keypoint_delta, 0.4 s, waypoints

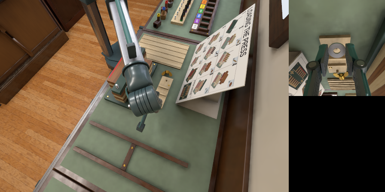R 22 526 224, 15 92 35, -92 0 39, 27. Base. Camera 580, -4 89 45, 100 4 0

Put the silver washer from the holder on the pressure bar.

R451404535459513475508513454 B500500500
